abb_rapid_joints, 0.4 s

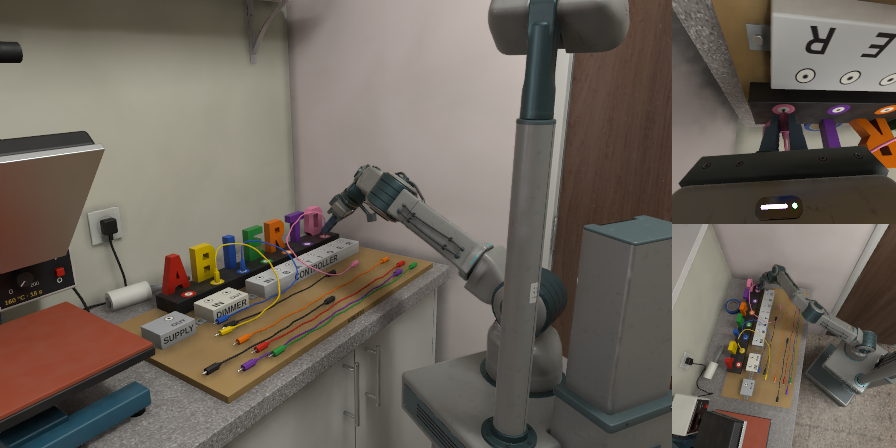R joints 154 -64 120 58 91 66 -74, 833 117 80, 49 42 -77, -66 76 0, 12. Torso joints 491. Base. Camera -652 690 568, 89 -36 -29, -38 -92 -2
MoveAbsJ [153.7,-64.0,119.9,58.0,90.6,66.1,-74.0], vmax, fine, tool0;
g_MoveTo 12.4;
Set_torso [490.5];
Set_base [0.0,0.0,0.0];

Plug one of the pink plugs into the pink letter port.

MoveAbsJ [154.2,-64.5,118.6,55.2,88.0,68.0,-70.5], vmax, fine, tool0;
g_MoveTo 0.5;
